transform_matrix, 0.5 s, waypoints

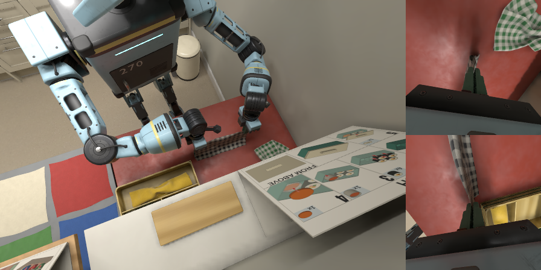R 454 28 118, 16 -3 -99, 97 -19 17, 3. L 505 256 117, 18 -5 -98, 96 -21 18, 3. Base. Camera 650 -111 964, -26 21 -94, 54 84 4
right matrix: 0.195 0.967 0.162 0.454 0.981 -0.193 -0.032 0.028 0.000 0.165 -0.986 0.118; gripper: 0.003
left matrix: 0.216 0.960 0.177 0.505 0.976 -0.211 -0.045 0.256 -0.006 0.182 -0.983 0.117; gripper: 0.003
base: 0.000 0.000 0.000

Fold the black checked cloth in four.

right matrix: 0.195 0.942 0.273 0.409 0.981 -0.187 -0.055 0.037 -0.001 0.278 -0.961 0.084; gripper: 0.006
left matrix: 0.217 0.933 0.286 0.461 0.976 -0.204 -0.076 0.264 -0.012 0.296 -0.955 0.084; gripper: 0.000
